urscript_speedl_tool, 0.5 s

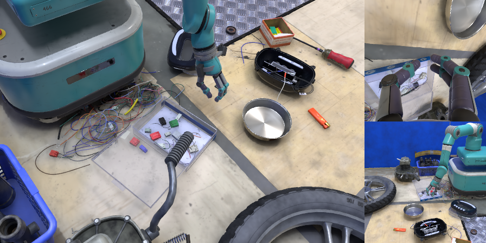R 133 661 546, 29 91 -31, 77 -41 -50, 15, tips 0 -15 122, 10 15 123, -10 14 123. Camera 760, 5 83 56, 100 -6 0

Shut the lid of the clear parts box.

speedl(in_tool([-0.175, -0.159, -0.046, 0.19, -0.04, -0.02]), a=5)
rq_move(217)
set_thumb([0.000, 0.000, 0.000])
set_index([0.000, 0.000, 0.000])
set_middle([0.000, 0.000, 0.000])
